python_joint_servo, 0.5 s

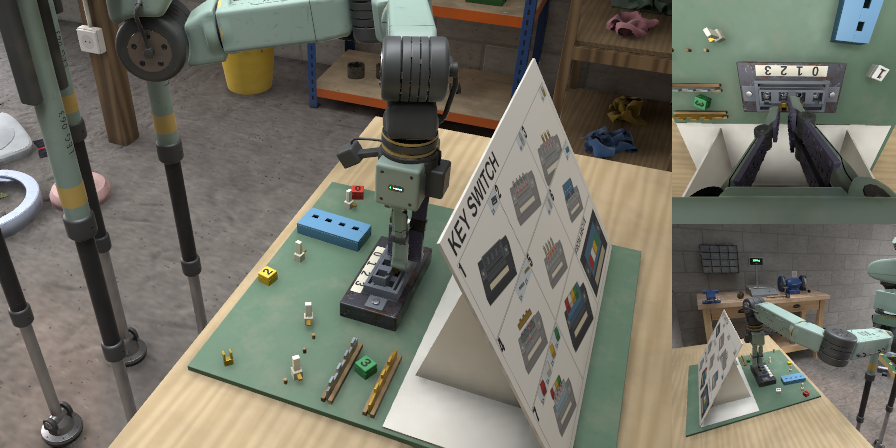R joints -22 99 81 91 81 99 110, 719 -222 84, 0 0 -100, 0 100 0, 10. Torso joints 591. Base. Camera 916 -904 642, -31 74 -59, 92 39 -1
arm.servo_j([-0.384, 1.726, 1.418, 1.591, 1.410, 1.720, 1.912])
arm.gripper.move(0.010)
torso.move(0.591)
base.move(0.000, 0.000, 0.000)

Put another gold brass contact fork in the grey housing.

arm.servo_j([-0.378, 1.719, 1.426, 1.590, 1.416, 1.715, 1.910])
arm.gripper.move(0.000)
